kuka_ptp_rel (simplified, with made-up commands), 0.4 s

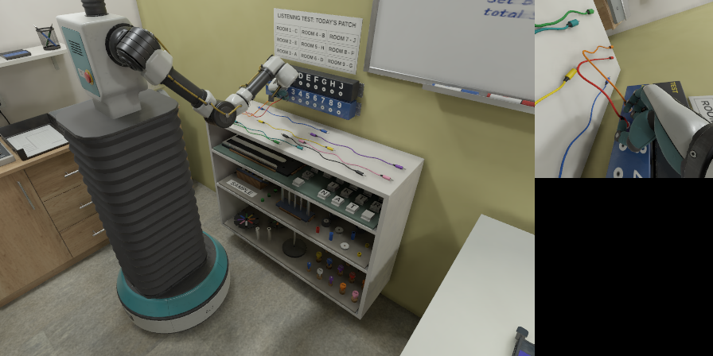R joints 34 14 82 56 -81 -95, 624 -207 964, 59 8 -80, 2 99 11, 8, tips 17 31 106, 18 63 108, 6 44 74, -10 41 64, -21 39 59. Torso joints 408. Base. Camera -460 -1155 1549, 58 57 -58, 68 -73 -3

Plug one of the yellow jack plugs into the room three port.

PTP_REL {A1 -7.97, A2 4.62, A3 12.97, A4 -5.74, A5 4.01, A6 15.91}
GRIP(8.3)
SET_thumb({thumb_x 0.1, thumb_y -0.7, thumb_z -0.7})
SET_ring({ring_x 0.0, ring_y -1.0, ring_z 1.0})
